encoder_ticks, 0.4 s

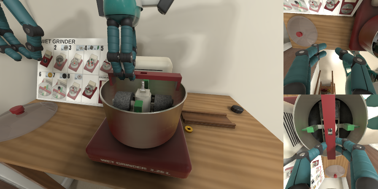R joints 105 35 -77 98 -84 86 97, 415 17 204, -1 0 -100, -98 20 1, 17, tips 0 -17 145, 12 17 146, -12 17 146. L joints 89 75 -63 112 -82 93 -44, 438 243 244, 1 0 -100, -21 -98 -1, 22, tips 0 20 146, 12 -19 147, -12 -19 146. Torso joints 466. Base. Head -2 32. Camera 197 -4 276, 85 -4 -53, -4 -100 0
3238,2443,1169,3168,1094,3031,3150,17,0,-17,145,12,17,146,-12,17,146,3065,2897,1327,3323,1117,3105,1549,22,0,20,146,12,-19,147,-12,-19,146,466,0,0,2048,2020,2412

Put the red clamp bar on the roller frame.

3216,2427,1150,3158,1072,3015,3148,3,0,14,127,12,-8,134,-12,-7,135,3065,2898,1327,3323,1117,3105,1549,22,0,21,145,12,-19,147,-12,-19,147,466,0,0,2048,2020,2412
